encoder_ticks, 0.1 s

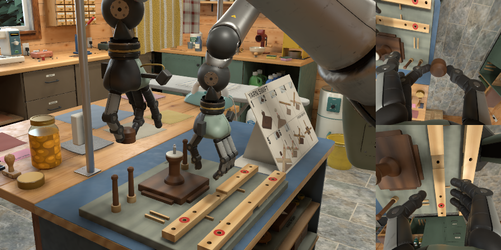R joints 114 13 -115 116 -64 12 20, 428 -28 146, 1 -1 -100, -99 17 -1, 48, tips 0 -34 145, 23 32 147, 0 32 146, -23 32 147. L joints 134 31 -125 103 -72 34 61, 526 196 298, 0 -1 -100, 9 100 -1, 27, tips 0 24 145, 23 -79 145, 0 -21 146, -23 -79 145. Torso joints 810. Base. Camera 126 819 548, 38 -87 -31, -92 -40 2
3344,2199,743,3362,1324,2189,2276,48,0,-34,145,23,32,147,0,32,146,-23,32,147,3576,2402,629,3224,1226,2430,2744,27,0,24,145,23,-79,145,0,-21,146,-23,-79,145,810,0,0,2048

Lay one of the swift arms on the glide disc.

3299,2189,719,3352,1341,2140,2271,48,0,-34,145,23,32,147,0,32,146,-23,32,147,3577,2403,629,3226,1226,2430,2745,13,0,8,139,23,-79,145,0,2,137,-23,-79,145,810,0,0,2048
